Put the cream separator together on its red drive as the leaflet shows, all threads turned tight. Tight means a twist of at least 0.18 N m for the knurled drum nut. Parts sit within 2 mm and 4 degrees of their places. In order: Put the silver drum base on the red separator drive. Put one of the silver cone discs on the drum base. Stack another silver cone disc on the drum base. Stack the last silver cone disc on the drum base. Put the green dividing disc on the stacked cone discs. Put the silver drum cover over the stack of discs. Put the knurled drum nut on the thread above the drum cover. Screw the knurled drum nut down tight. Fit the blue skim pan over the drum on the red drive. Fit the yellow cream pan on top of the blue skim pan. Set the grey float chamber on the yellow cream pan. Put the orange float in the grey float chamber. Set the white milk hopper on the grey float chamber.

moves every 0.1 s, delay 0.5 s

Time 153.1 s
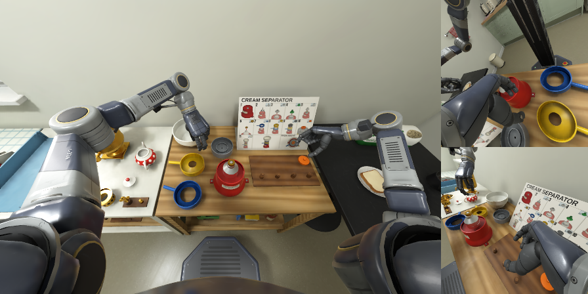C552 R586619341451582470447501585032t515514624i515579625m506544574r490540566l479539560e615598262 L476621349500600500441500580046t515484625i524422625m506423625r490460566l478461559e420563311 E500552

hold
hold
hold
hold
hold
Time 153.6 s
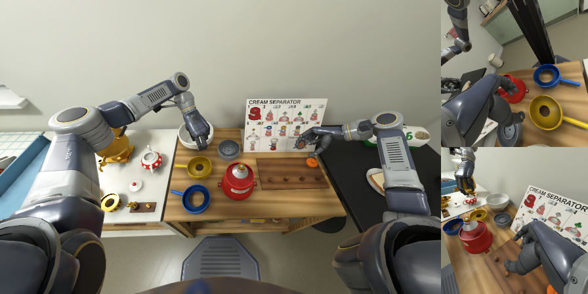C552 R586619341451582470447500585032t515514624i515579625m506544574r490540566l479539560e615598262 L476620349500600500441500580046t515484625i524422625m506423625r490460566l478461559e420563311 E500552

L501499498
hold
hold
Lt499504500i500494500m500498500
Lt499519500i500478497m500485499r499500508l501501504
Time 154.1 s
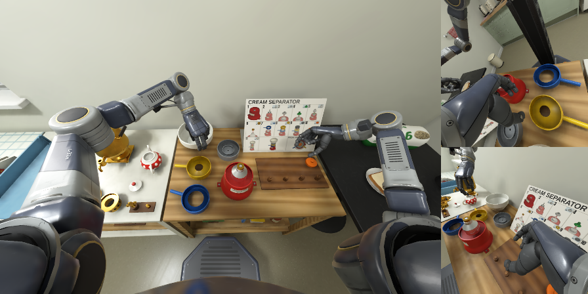C552 R586619341451582470447500585032t515514624i515579625m506544574r490540566l479539560e615598262 L476621349500600500440500580046t515484625i524422625m506423625r490460566l478461559e420563312 E500552

Lt499537493i499464491m499469495r497483537l500497524
Lt499543487i498457484m498460490r495444548l495468544
Lt499534484i497471487m498465487r497416531l490427531
Lt499519487i498482489l490418502
Lt501508492m499486492r502463492l495445484
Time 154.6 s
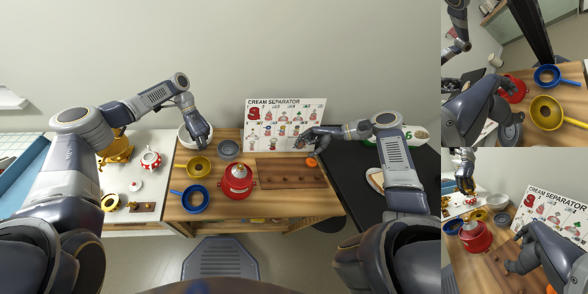C552 R586619341451582470447500585032t515514624i515579625m506544574r490540566l479539560e614598263 L476620349500600500441500580056t515488625i524415625m506420625r490460568l479461560e420563312 E500552

Lt501503496m500493495r502484492l500478483
Lm500496497l501493493
L498492495
L498483491500499500500r500498499
L498488490497492500500
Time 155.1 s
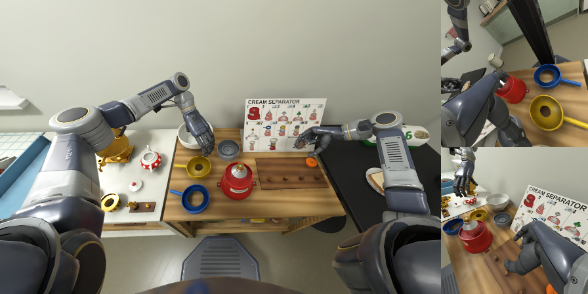C552 R586619341451582470447500585032t515514624i515579625m506544574r490540566l479539560e614598263 L476620349500600500441500580096t514534609i521372609m504375612r486380611l469387596e419563312 E500552

L498501489493483500500
L497513485490477500500e481513489
L497519480489475500500e476515485
L497522478489474501500e474518481
L497523477490474501500e474519479
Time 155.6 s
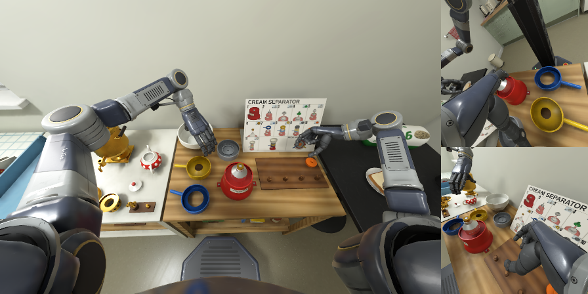C552 R586619341451582470447500585032t515514624i515579625m506544574r490540566l479539560e614598263 L476616347500600499437501577096t515536606i521370607m504370609r488370605l470376585e416562310 E500552

L497522477490475500500e474517476
L496523477489475500500
L496523477489474500500
L497523477490474501500
L497522477490474501500e480513469
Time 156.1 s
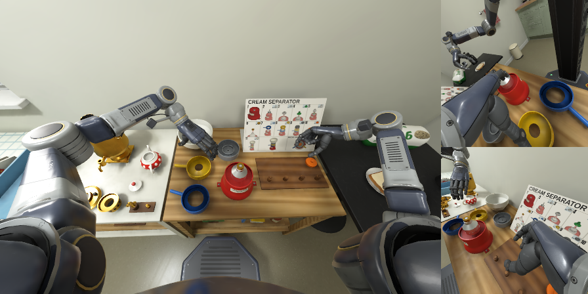C552 R586619341451582470447500585032t515514624i515579625m506544574r490540566l479539560e614598263 L475625337503598481411511544096t515536606i521370607m504370609r488369605l470376585e406568304 E500552

L496522477490475500500e481510468
L496523477490475500500e483510467
L496523476489474501500e485510467
L496523476489474501500e487508467
L496523477490475501500e489504470
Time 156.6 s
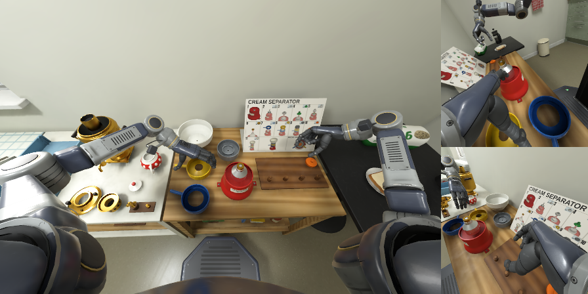C552 R586619341451582470447500585032t515514624i515579625m506544574r490540566l479539560e614598263 L475637325515593466401514494096t515536607i521370607m504370609r488369605l470376585e393578288 E500552

L497520480491478500500e492502475
L498518484492481500500
L498519489495488501500
L499520493
L499514497
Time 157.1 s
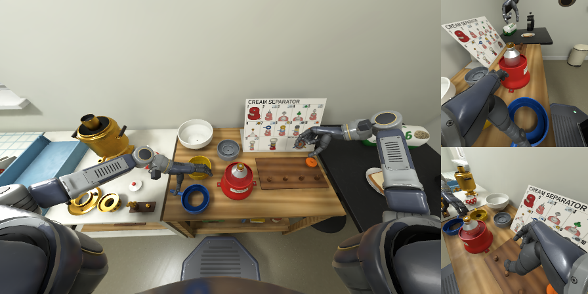C552 R586619342451582470447500585032t515514624i515579625m506544574r490540566l479539560e614598263 L473651311534585460419505442096t515536607i521370607m504370609r488369605l470376585e382583267 E500552

hold
hold
hold
L500509500501500500500
L499519500
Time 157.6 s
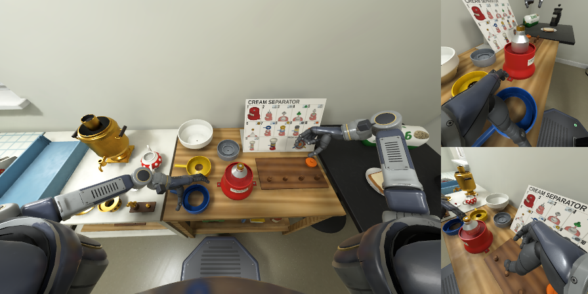C552 R586619342451582470448500585032t515514624i515579625m506544574r490540566l479539560e614598263 L473661306542582460432500427096t515536607i521370607m504370609r488369605l470376585e382586261 E500552

L499520499e506514499
L499517499e505510500
L499510500
hold
L500499499
hold
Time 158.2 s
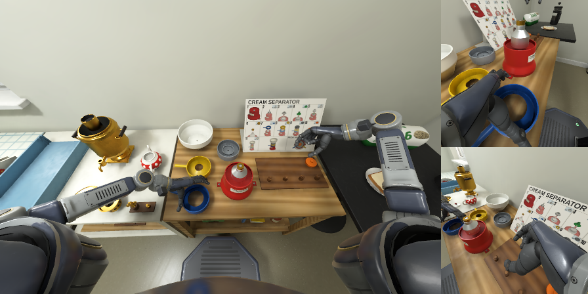C552 R586619342451582470448500585032t515514624i515579625m506544574r490540566l479539560e614598263 L473666306542582461431500427096t515536607i521370607m504370609r488369605l470376585e384592259 E500552

hold
hold
Lt500496505i500505505m500505505r500506505l502505506
hold
Lt500496505i500506505m500505505r500506505l501505505
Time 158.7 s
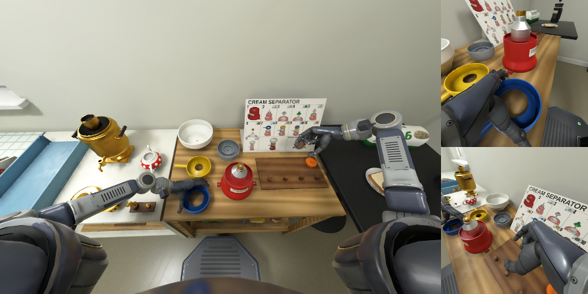C552 R586619342451582470447500585032t515514624i515579625m506544574r490540566l479539560e614598263 L473670306542582461431500427096t515536606i521370607m504370609r488369605l470376585e385593259 E500552

Lt500496503i500507505m500506504r500506504l501505505
Lt500496502i500507505m500506504r500506504l500505505
Lt500496502i500504503m500506504r500505504l500505504
Lt500502498i500500499m500505504r500504503l500505504
Lm500505503r500505503l500505503
Lt500499501i500503502m500501500r500505503l500501500
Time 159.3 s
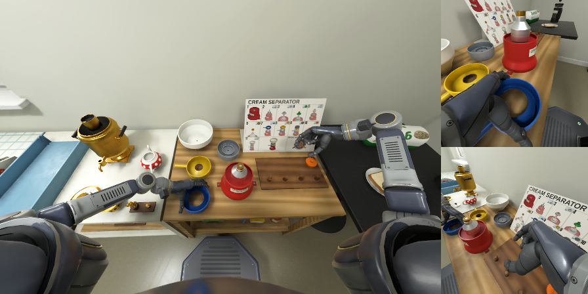C552 R586619342451582470447500585032t515514624i515579625m506544574r490540566l479539560e614598263 L473670306542582461431500427096t515532612i521377613m504376614r488376611l472384593e385593259 E500552

Lt500491505i500507504m500502499l500499499
Lt500484508i500510505m500503500
Lt500484508i500510504m500505501
Lt499486506i499511504m500507502r500503502l500501501
Lt500487505i499512505m500508503r500504502l500502502
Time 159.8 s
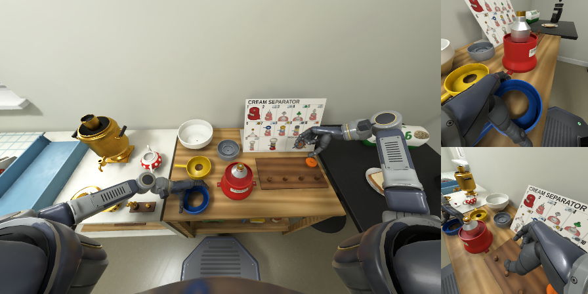C552 R586619342451582470447500585032t515514624i515579625m506544574r490540566l479539560e614598263 L473670306542582461431500427096t515532611i521379614m504382619r488385616l472392599e385593259 E500552

Lm500509503r500505502
Lt499489504i499513506r500506502
Lm500509503l500501501
Le502506496
Lt497491503e506515487
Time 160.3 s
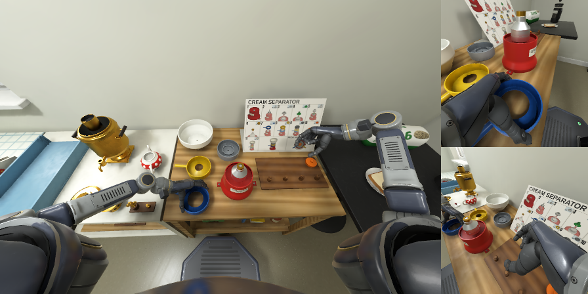C552 R586619342451582470447500585032t515514624i515579625m506544574r490540566l479539560e614598263 L473670306542582461431500427096t516523617i522383617m504383618r488386618l472390598e385593259 E500552

Le509522480
Le513525478
Le516525478
Lt496492503e519525479
L500500499e521525481
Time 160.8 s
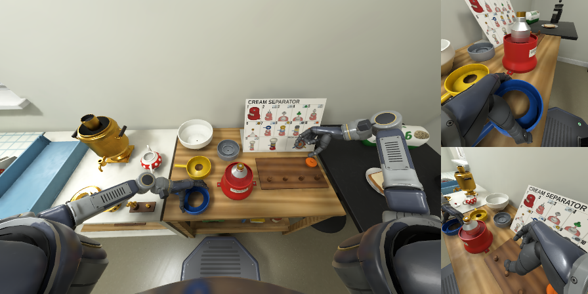C552 R586619342451582470448500585032t515514624i515579625m506544574r490540566l479539560e614598263 L473670307542582461431501427096t517522617i522383617m504384619r488387618l472391599e385594258 E500552

L500492499e513515486
L500481499500499500500e500501494
L500467499500497500500
L500456499500496500500
L501451500500496500500t497492502i498513505m502508502r501505502
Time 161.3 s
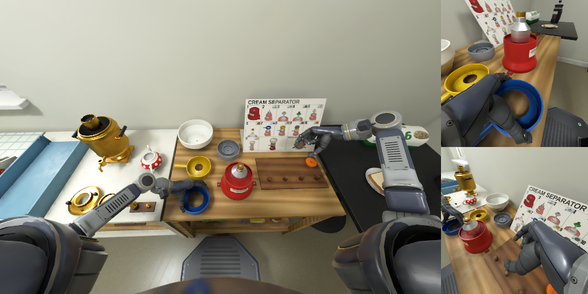C552 R586619342451582470447500585032t515514624i515579625m506544574r490540566l479539560e614598263 L473670307542582461432501427096t516523617i522383617m504384620r488387618l472392600e392607246 E500552

L503449500500496500500
L508450502500496499500
L512451504499495499500e491487516
L516456505499493500500m501509502r501507502
L520461507500491500500
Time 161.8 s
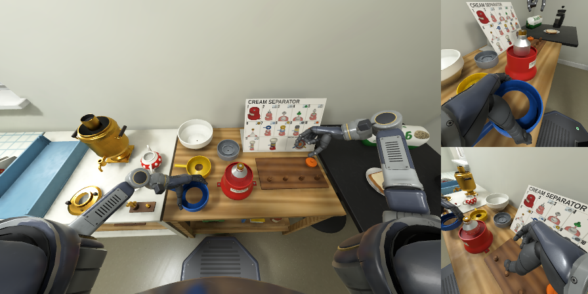C552 R586619342451582470447500585032t515514624i515579625m506544574r490540566l479539560e614598263 L473651307544582464436501423096t516523617i521383618m504384620r488388619l472392600e391606241 E500552

L523469508500488499500
L524478508500484499500
L526485509500483499500
L530488511500483499500
L535492513500482499500
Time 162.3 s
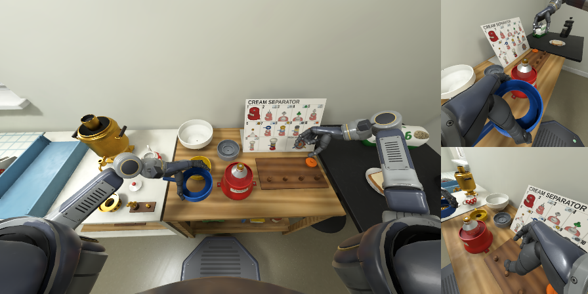C552 R586619342451582470447500585032t515514624i515579625m506544574r490540566l479539560e614598263 L480626310548582469445500416096t516522617i521383618m504384620r488388619l472392600e387600249 E500552

L538496515500482499500
L540499516501482499500
L541500516501482499500
L537500514500482499500e547512534
L532500512500483499500e542505530
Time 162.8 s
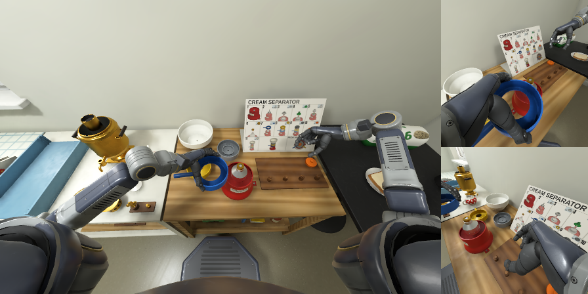C552 R586619342451582470447500585032t515514624i515579625m506544574r490540566l479539560e614598263 L497618317556582485473501404096t516522617i521383618m504384620r488388619l472392600e396607264 E500552

L524504510501488499500i498515505m501510502
L515509506501495500500
L506508502
hold
L499500499
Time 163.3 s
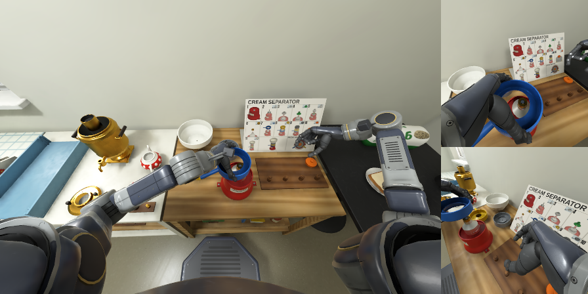C552 R586619342451582470447500585032t515514624i515579625m506544574r490540566l479539560e614598263 L516618325559581502502501400096t516522617i521383618m504384620r488388619l472392600e416615280 E500552

hold
hold
L499509499
L499518500
L499524500e495507486
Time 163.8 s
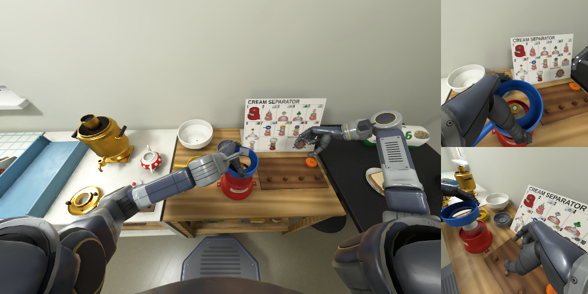C552 R586619342451582470447500585032t515514624i515579625m506544574r490540566l479539560e614598263 L522621328559581507510502401096t516522617i521383618m504384620r488388619l472392600e425616284 E500552

L499526499e495507485
L499526499e496508484
L499526499e497507485
L499523499e497505488
L499518499e498503492
L498509499
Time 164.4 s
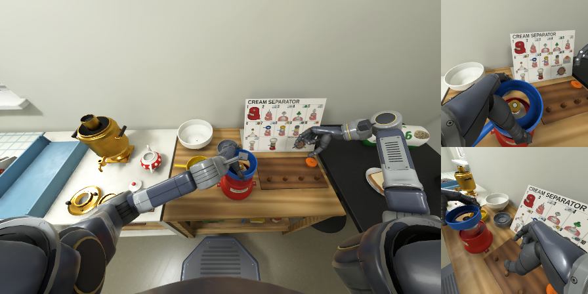C552 R586619342451582470447500585032t515514624i515579625m506544574r490540566l479539560e614598263 L522629328559581507510502400096t516522617i521383618m504384620r488388619l472392600e423619278 E500552

L498502499m502510503r502507502
hold
hold
hold
L499500499
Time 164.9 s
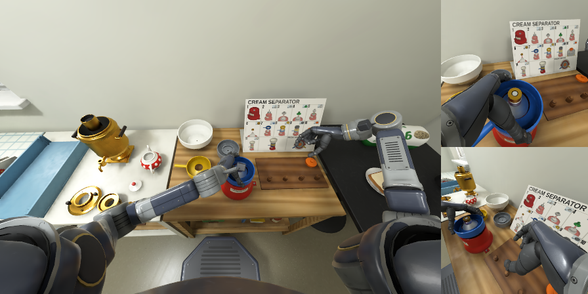C552 R586619342451582470447500585032t515514624i515579625m506544574r490540566l479539560e614598263 L522641328559581507510502400096t516522617i521383618m504384620r488388619l472392600e422622272 E500552

L499502498500498500500
L500503497
L500504497500499500500
L499505497500499500500
hold
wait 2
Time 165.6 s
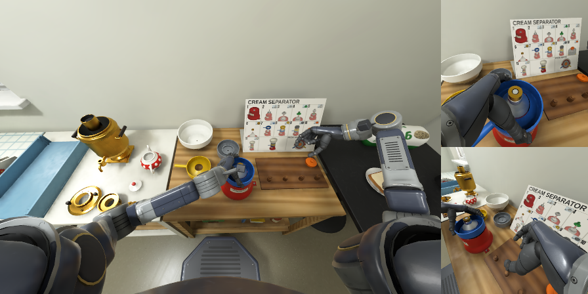C552 R586619342451582470447500585032t515514624i515579625m506544574r490540566l479539560e614598263 L522642328559581508511502401096t516522617i521383618m504384620r488388619l472392600e422622272 E500552

L500499498
L500497498
L500497497
L499498496499500499500
L499501496
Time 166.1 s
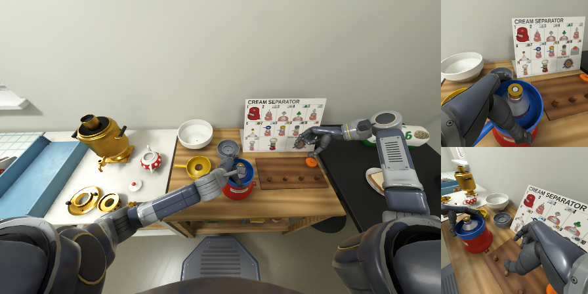C552 R586619342451582470447500585032t515514624i515579625m506544574r490540566l479539560e614598263 L522643328558581509513502401096t517522617i522383617m505384620r489388619l472392600e423623270 E500552

L500502496
hold
hold
L499499499500500500500
hold
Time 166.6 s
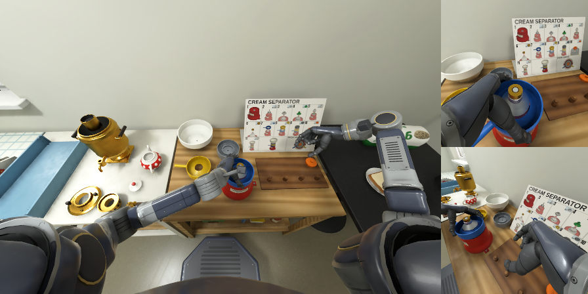C552 R586619341451582470447500585032t515514624i515579625m506544574r490540566l479539560e614598263 L521643328559580509513502401096t516522617i522383617m505384620r488387619l472392600e423623270 E500552

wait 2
Lt498495503i499509504m501506502r500504502
Lt500499500i500502500m500501500r500501500
Lt499501499i500499499m500499499r500499499l500499499
Lt501501499i500497498m500497498r500497498l500497498
Lt499503498i500497498m500497498r500497498l500496497
Lt500506496i499495495m500494494r501496497l500491493
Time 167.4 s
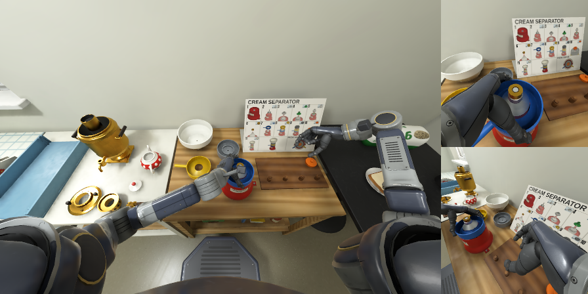C552 R586619342451582470448500585032t515514624i515579625m506544574r490540566l479539560e614598263 L521643328559580509513502401096t516524617i522383618m505384620r488387619l472392600e423623270 E500552

Lt497512488i499489490m500489490r500488490l498485485
Lt499509491i499492493
Lt499505495
Lt501501499r499494495
hold
hold
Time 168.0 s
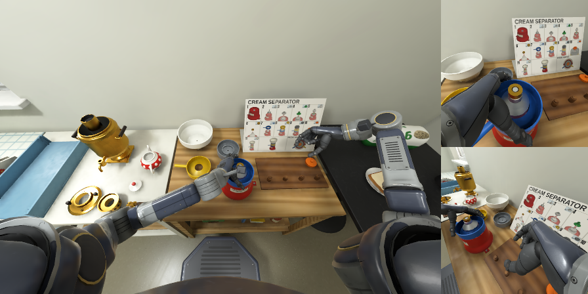C552 R586619342451582470447500585032t515514624i515579625m506544574r490540566l479539560e614598263 L522643328559580509513502401096t516528614i522378613m504378616r489383615l472386595e423623270 E500552

hold
hold
hold
hold
L498496499
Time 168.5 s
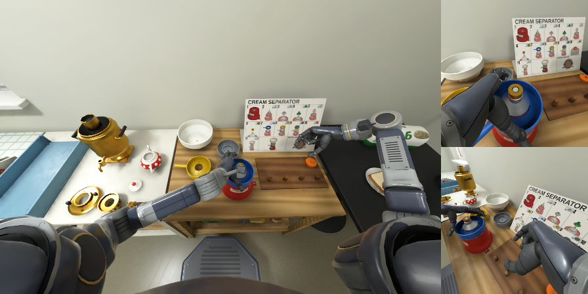C552 R586619342451582470447500585032t515514624i515579625m506544574r490540566l479539560e614598263 L521643328559580509513502401096t515536607i521371607m504370608r488370605l469375584e423623270 E500552

L497487498
L491482501498498502500
L481487506496493506500
L470496512494487511500e503494516
L461503517493483514500e503492518
L454506521492482516500e502491518
L452507522492481516500e502490519
L453508521492481516500e503489520
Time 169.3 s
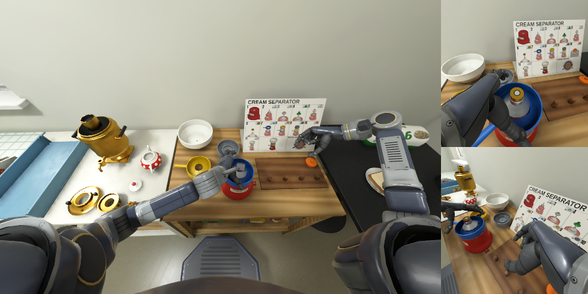C552 R586619342451582470447500585032t515514624i515579625m506544574r490540566l479539560e614598263 L519638329556582509516500401096t515536607i521371607m504370608r487369605l469375584e423622273 E500552

L454509520492481517500e504488520
L459510519492482516500e506488519
L466515516493483514500e508490516
L473523512494486511500
L480533508496492507500
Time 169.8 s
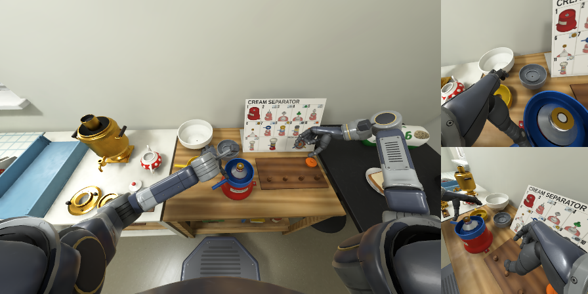C552 R586619342451582470448500585032t515514624i515579625m506544574r490540566l479539560e614598263 L498640338532594510544495410096t515536607i521371607m504370608r487369605l469375584e424618280 E500552

L487537505498497503500
L493531501499498502500
L498520499
L500508499
hold
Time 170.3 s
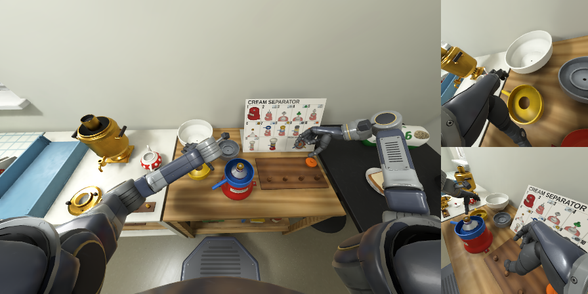C552 R586619342451582470448500585032t515514624i515579625m506544574r490540566l479539560e614598263 L475651348503600501572499431096t515536607i521371607m504370608r487369604l469375584e427614287 E500552

hold
hold
L499508499e499499501
L499517500
L498519501
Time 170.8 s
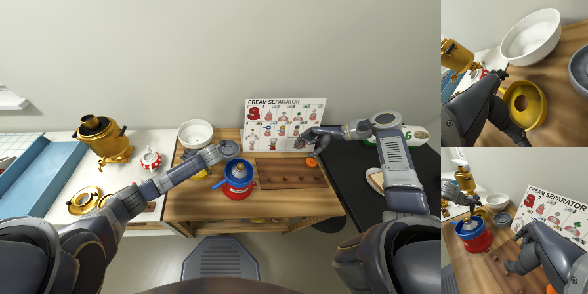C552 R586619341451582470448500585032t515514624i515579625m506544574r490540566l479539560e614598263 L473663348500600499574500433096t515536607i521371607m504370608r487369604l469375584e429617285 E500552

L499515500
L499508499501500499500
hold
hold
hold
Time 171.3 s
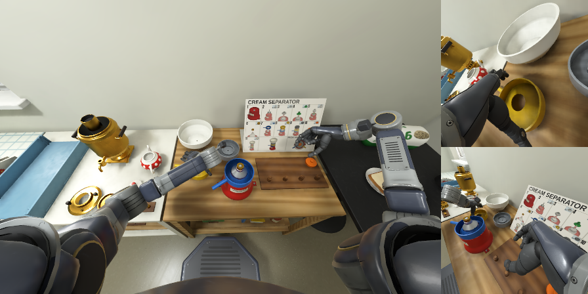C552 R586619342451582470447500585032t515514624i515579625m506544574r490540566l479539560e614598263 L473669349500600499574500433096t515536607i521371607m504370608r487369604l469375584e429617285 E500552

Lt500497504i500504504m500504504r500504504l501504505
Lt500496504m500505504r500505504
Lt500496504i500505504m500505504r500505504l501505505
Lt500496503i500506504m500506504r500505504l501505505
Li500505504m500505504r500504504l501504504
Lt500497503i500504504m500505504r500504504l501502502
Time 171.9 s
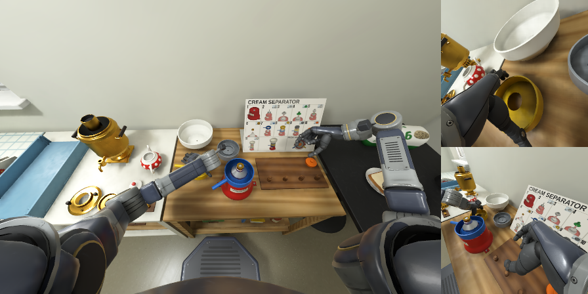C552 R586619342451582470447500585032t515514624i515579625m506544574r490540566l479539560e614598263 L473671349501600500574499433096t515535607i521371608m504370609r487370605l470376584e429618284 E500552

Lt500497502i500504503m500504504r500505504l501503503
Lt500497502i500499500m500505504r500506504l500504503
Lt499500500i500499499m500505504r500506504l500504503
Lt500503498m500506503r500506504l500504503
Lt500498501i500504502m500502500l500503503
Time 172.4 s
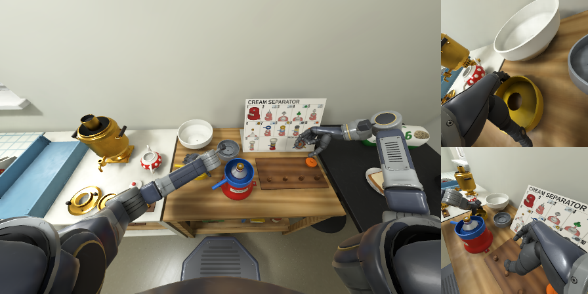C552 R586619342451582470447500585032t515514624i515579625m506544574r490540566l479539560e614598263 L473671349501600500574499433096t515530612i521378614m504378615r487377611l471383592e429618284 E500552

Lt501489505i500508504m500502499
Lt501481509i500511505m500502500
Lt500483508i500509504m500504501
Lt500485506i500511505m500507502r500502501l500502501
Lt500486505m500509503
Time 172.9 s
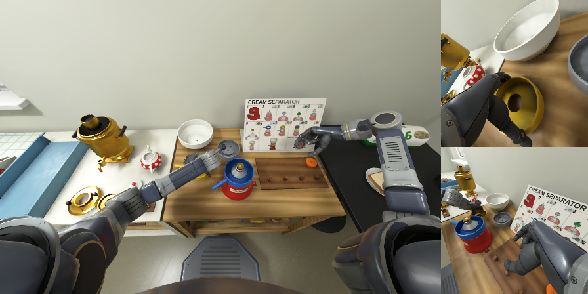C552 R586619342451582470447500585032t515514624i515579625m506544574r490540566l479539560e614598263 L473671349501600500574500433096t515530613i521378614m504384620r488385617l472388596e429618284 E500552

Li500512505r500503501
Lt499487504r500504501
hold
L500498499
L499489499500504500500t497489504i500512505r500502501
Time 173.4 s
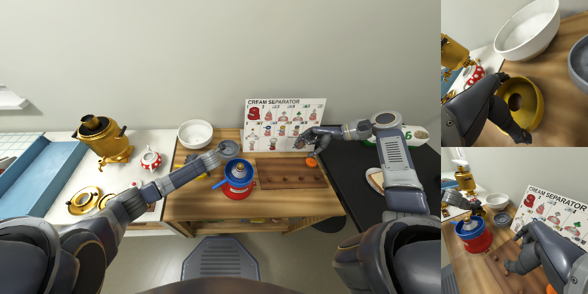C552 R586619342451582470447500585032t515514624i515579625m506544574r490540566l479539560e614598263 L473671349501600500574499433096t516522617i521382616m504384619r488387619l472391599e429618284 E500552

L499475500500508500500
L499460500500513500500e485490506
L500449499500518500500r501503501e481486509
L503443497500522500500e480483510
L506441495500524500500e482481512
L509446494500525500500e485480512
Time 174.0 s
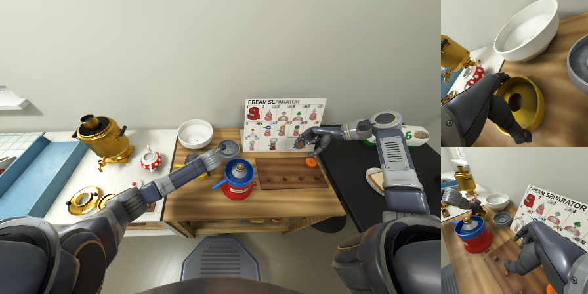C552 R586619342451582470447500585032t515514624i515579625m506544574r490540566l479539560e614598263 L473667349500600500571500430096t516522618i521382617m504384620r487388619l472391599e427617284 E500552

L512453493500526500500t498489504i499512505r500504501e487481512
L512465494500527500500
L511476494500528500500
L511482494500528500500
L512485493500527499500e488490500
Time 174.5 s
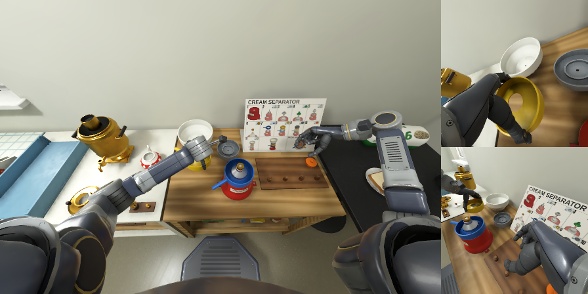C552 R586619342451582470447500585032t515514624i515579625m506544574r490540566l479539560e614598263 L475639348500600500540500408096t516522617i521383617m505384620r488388619l472391599e417608289 E500552

L513488493500527499500t498489504r501502501e489490500
L514489492501527500500e492491501
L515491492501527500500e494493502
L516493492500527499500t498490503r501504501e496493503
L516496492500526499500e498494503
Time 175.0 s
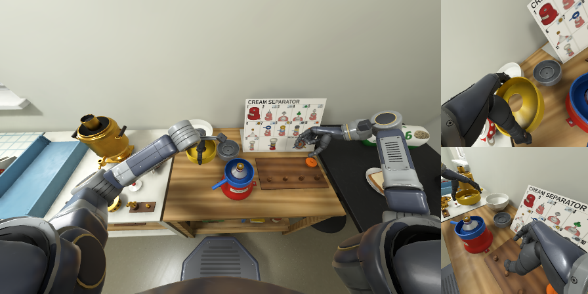C552 R586619342451582470447500585032t515514624i515579625m506544574r490540566l479539560e614598263 L482623345500600500489500401096t516523617i521383617m504384620r487389619l472391599e410601291 E500552

L517497491500526500500
L517498491500527500500
L515499492500528499500
L513500492500527499500
L512499493501527499500
